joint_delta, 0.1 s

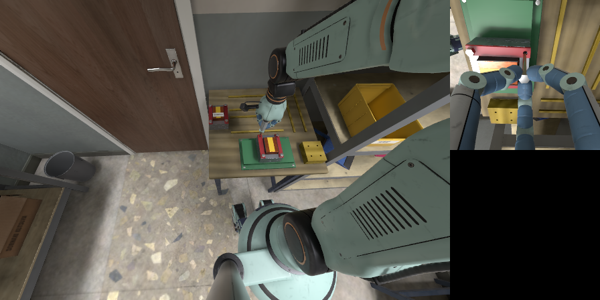R joints -2 0 126 -1 46 36, 336 11 1008, 0 -1 -100, 84 -54 0, 6, tips 0 -12 146, 9 6 146, -9 6 146. Torso joints 265. Base. Camera 33 202 1492, 42 -6 -91, -13 -99 0

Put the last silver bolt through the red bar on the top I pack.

R503504501502495495505t500520489i476486482m524485482 B500500500
